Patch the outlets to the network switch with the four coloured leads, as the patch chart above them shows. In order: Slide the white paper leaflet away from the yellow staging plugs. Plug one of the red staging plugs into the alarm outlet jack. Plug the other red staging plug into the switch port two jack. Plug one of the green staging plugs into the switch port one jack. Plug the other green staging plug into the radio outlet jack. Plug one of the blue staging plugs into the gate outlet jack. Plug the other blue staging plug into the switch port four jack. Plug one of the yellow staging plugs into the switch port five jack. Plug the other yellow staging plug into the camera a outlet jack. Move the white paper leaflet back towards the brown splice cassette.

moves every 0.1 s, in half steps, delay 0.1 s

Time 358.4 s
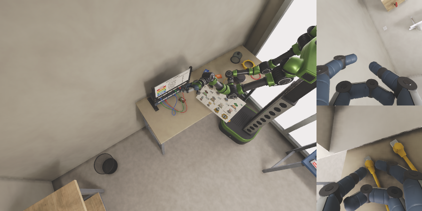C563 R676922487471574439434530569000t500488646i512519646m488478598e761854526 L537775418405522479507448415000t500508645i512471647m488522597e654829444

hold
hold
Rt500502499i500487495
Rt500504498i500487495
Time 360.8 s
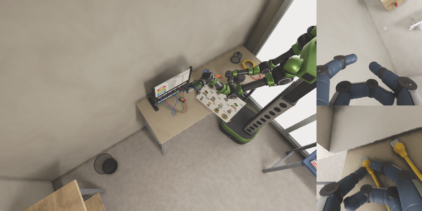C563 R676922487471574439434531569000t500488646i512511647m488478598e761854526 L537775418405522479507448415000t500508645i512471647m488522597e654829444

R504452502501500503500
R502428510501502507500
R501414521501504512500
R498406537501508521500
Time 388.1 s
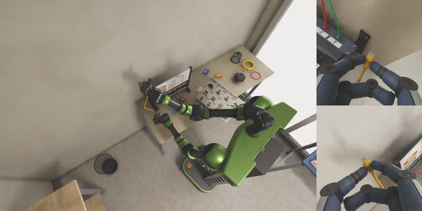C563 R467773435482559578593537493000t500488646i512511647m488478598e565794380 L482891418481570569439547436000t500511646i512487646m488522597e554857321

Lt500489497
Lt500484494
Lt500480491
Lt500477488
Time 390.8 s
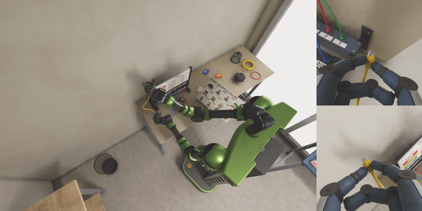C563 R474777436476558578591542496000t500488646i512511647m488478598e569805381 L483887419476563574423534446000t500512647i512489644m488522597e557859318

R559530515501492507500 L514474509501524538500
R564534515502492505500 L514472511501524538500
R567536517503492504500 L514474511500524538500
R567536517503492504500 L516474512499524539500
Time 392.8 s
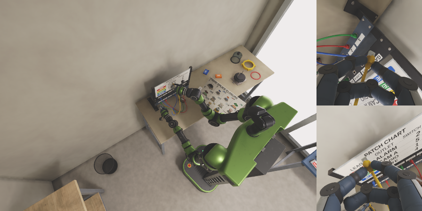C563 R528813454459556572590537522000t500488646i512511647m488478598e616852389 L499875434478549585430432521000t500512647i512489644m488522597e566862308

R558546523500496491500 L522498519492526536500
R557548525500496491500 L522498519492526536500
R555548524497496492500 L522498519490526535500
R556548523497496492500 L523498518490526535500
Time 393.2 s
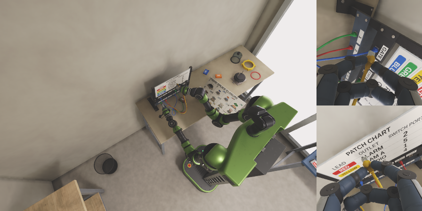C563 R538822458460558571591532525000t500488646i512511647m488478598e625856388 L503875438481550585451421536000t500512647i512489644m488522597e565862309

R556548523497496492500 L523496518491528533500
R555548524497496492500 L523498518491528533500
R553550523496496494500 L522498519491528533500
R553550523495496493500 L522498519492528536500
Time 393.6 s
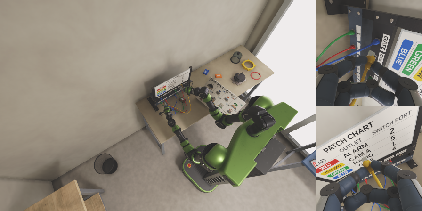C563 R547831463461561569592529527000t500488646i512511647m488478598e633859387 L506875442485551584475415547000t500512647i512489644m488522597e563861311

R551550523495496493500 L522498519492528536500
R550552524495496493500 L522500519491528533500
R549554523494496495500 L522500519491528533500
R549556523493498497500 L519500520489528532500
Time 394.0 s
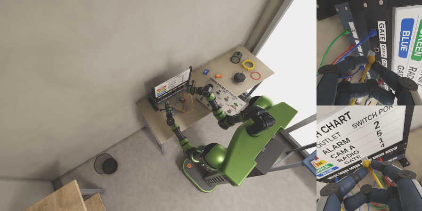C563 R556840467462565566592526529000t500488646i512511647m488478598e639861385 L510875446488553584502416554000t500512647i512489644m488522597e561860314

R547554523493498497500 L516504521489528532500
R548556521491498496500 L516506523489530532500
R545556522490496497500 L514508522487530531500
R543558521490498497500 L512510521486530529500
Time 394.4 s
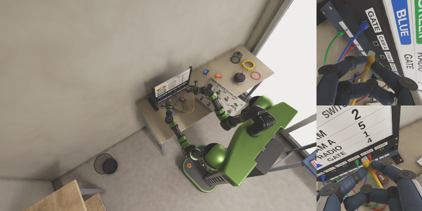C563 R564851471462569562592525529000t500488646i512511647m488478598e644862382 L513876450491557582529423556000t500512647i512489644m488522597e558859319

R543560521489498499500 L507514521484530528500
R541560520489498499500 L503516521484532528500
R541560522488498501500 L499518520484532528500
R537560520490498502500 L498518519483532525500
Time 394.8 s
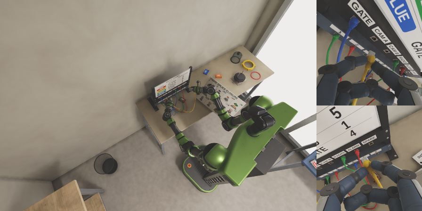C563 R572862476461573556592527529000t500488646i512511647m488478598e648863381 L514879454495563578553435555000t500512647i512489644m488522597e554855326

R534556517490498502500 L494516522483528521500
R529546514490498502500 L490514524485524517500
R522532510 L486510524489518514500
R514520507495500502500 L487506523491512509500
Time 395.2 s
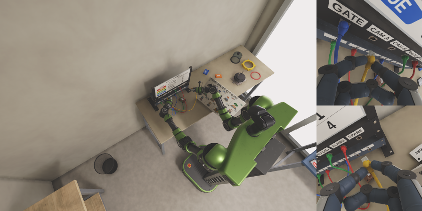C563 R578872479459576551591530528000t500488646i512511647m488478598e650863380 L513883458499570572569449551000t500512647i512489644m488522597e548850335

R508512502 L489502517
L492498512
L496498505500502500500
hold
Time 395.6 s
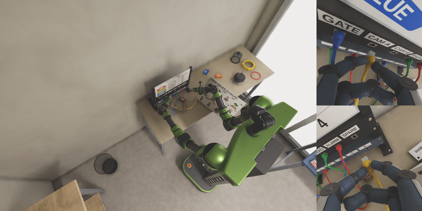C563 R579874480459577550591531527000t500488646i512511647m488478598e650863380 L511884462500572570573452549000t500512647i512489644m488522597e544845340

L499498497500500500500
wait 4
R499496497
R495496496 L500496496
hold
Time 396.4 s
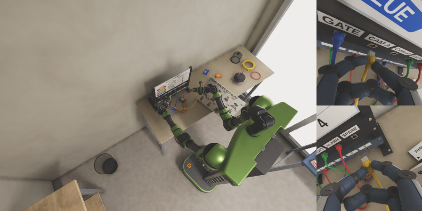C563 R579874480459577550591531527000t500488646i512511647m488478598e650863380 L511884462500572570573452549000t500512647i512489644m488522597e544844341

hold
hold
L501498498
L497500505498502499500
L497500512496502498500
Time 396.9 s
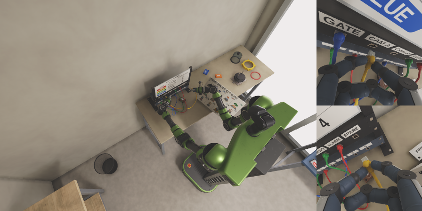C563 R578874479459577550591531527000t500488646i512511647m488478598e650863381 L511883462500572570573452549000t500512647i512489644m488522597e544845341

L496500513496502498500
L497500510
L497498507
R502498496
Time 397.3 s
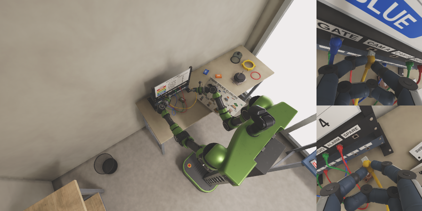C563 R578874479459577550591531527000t500488646i512511647m488478598e650863381 L510884464502573568573452549000t500512647i512489644m488522597e542841344

hold
L498496499
L497498496
L497498496
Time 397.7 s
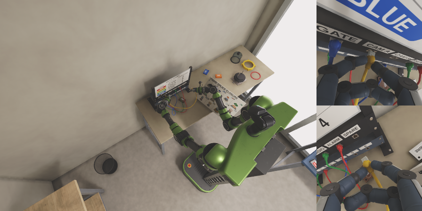C563 R578874479459577550591531527000t500488646i512511647m488478598e650863380 L510884465502573568573452549000t500512647i512489644m488522597e542841345

L497498496
L497498496500498500500
L501498498500488500500
L504498502500478500500
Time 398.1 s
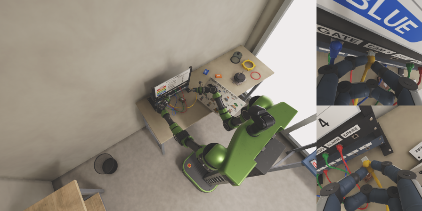C563 R578874479459577550591531527000t500488646i512511647m488478598e650863380 L509884465502573568573452549000t500512647i512489644m488522597e541841345

L509498504499470502500
L508498506500468500500
L505498507500476500500
L502498505
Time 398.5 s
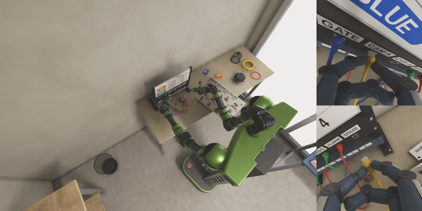C563 R578874479459577550591531527000t500488646i512511647m488478598e650863380 L510884465491574567564453560000t500511647i512489644m488522597e546845342

hold
hold
hold
L498500504
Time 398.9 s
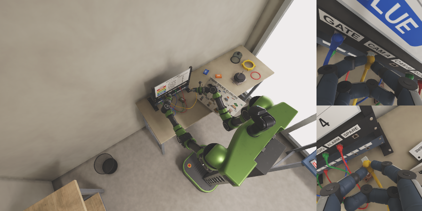C563 R578874479459577550591531527000t500488646i512511647m488478598e650863381 L510884466488574566561453564000t500511646i512488644m488522597e548846342

L497500507
L494500508
L493498510
L493498510
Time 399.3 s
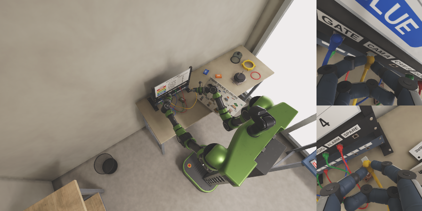C563 R578874479459576550591531527000t500488646i512511647m488478598e650863381 L510884466488574567561453564000t500511646i512488644m488522597e547845342

L493498510
hold
L494498508
hold
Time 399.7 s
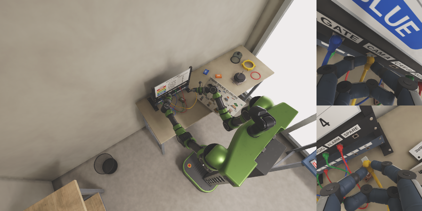C563 R578874479459576550591531527000t500488646i512511647m488478598e650863381 L510884467488574566560453564000t500510646i512488643m488522597e547844343

hold
hold
L498498504502496501500
L498498504504492502500
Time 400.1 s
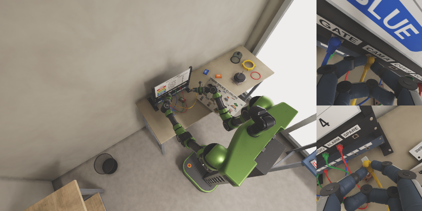C563 R578874479459577550591531527000t500488646i512511647m488478598e650863381 L510884468488574566560453564000t500510646i512488643m488522597e547844343

L497500505
hold
L495498506
L494498508
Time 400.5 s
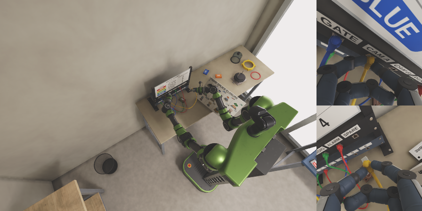C563 R578874479459576550591531527000t500488646i512511647m488478598e650863381 L510884468485573567558452565000t500510646i512488643m488522597e548845343

hold
hold
hold
hold
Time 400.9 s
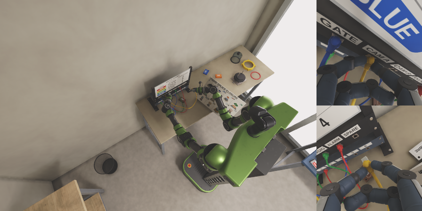C563 R578874479459576550591531527000t500488646i512511647m488478598e650863381 L510884468485573567558452566000t500510646i512488643m488522597e548845343

hold
L496498503
L497498501
L501498498
L503498495
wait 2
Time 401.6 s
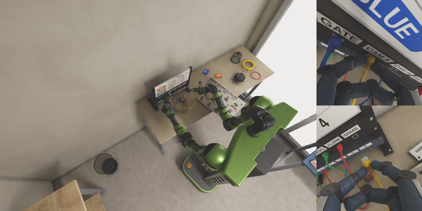C563 R578874479459577550591531527000t500488646i512511647m488478598e650863381 L510884468485573567558452565000t500511646i512488643m488522597e548845342

hold
Lt500504500i500499499
Lt500507500i500485499
Lt500509499i500487497
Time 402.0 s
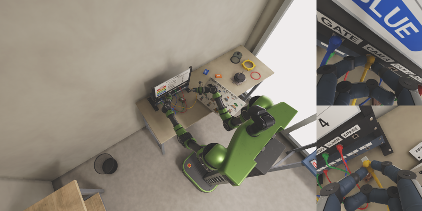C563 R578874479459577550591531527000t500488646i512511647m488478598e650863380 L510884468485573567559452565000t500512646i512487643m488522597e548846342

Lt500508499i500487497
Lt500499500i500495502
Lt500495500i500501504
Lt500493500i500504505
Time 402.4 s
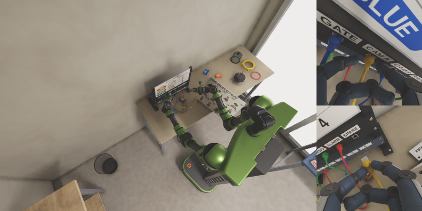C563 R578874479459577550591531527000t500488646i512511647m488478598e650863380 L510884468485573567559452565004t500519646i512474642m488522597e548846342

Li500505503
hold
hold
hold
R497508501 L506490487
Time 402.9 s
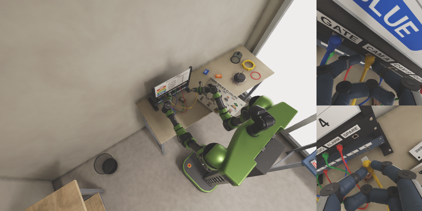C563 R578874479459577550591531527000t500488646i512511647m488478598e650863380 L510884468485573567559452565000t500513646i512478646m488522597e548845342

R491522505 L511478477
R484544510499502502500 L522458459
R479562516497504501500 L531438446502500501500
R474576521497506501500 L535424437505500503500
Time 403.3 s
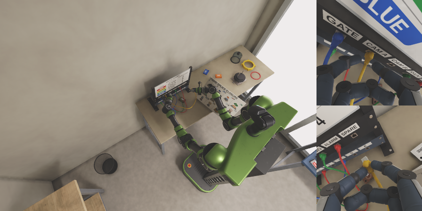C563 R577878481459577550591531527000t500488646i512511647m488478598e650863381 L512881464485573567559452565000t500513646i512479646m488522597e550848339

R468580520497504501500 L531414435511500505500
R460580514497504501500 L517412433516496508500
R452576508498502499500 L499416428517494511500
R445570498501500498500 L477430420517490511500
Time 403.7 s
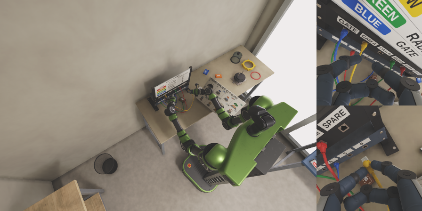C563 R572890484460577549591532524000t500488646i512511647m488478598e648862383 L517868455483569570560451563000t500513646i512479646m488522597e556855328

R436560489503498499500 L460444412515486510500
R431548482504496500500 L450456405514484507500
R431536478507494499500 L444464404511482505500
R442520487 L443470406508482506500
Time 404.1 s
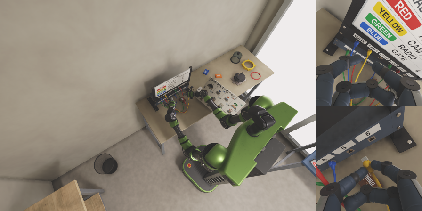C563 R562902484460577549592532524000t500488646i512511647m488478598e644861386 L512856441474561575558448562000t500513646i512479646m488522597e559860316

R453510500504496500500 L447474412506482505500
R471504510504498502500 L458480431506484505500
R482500514 L470484452
L485490475501494503500
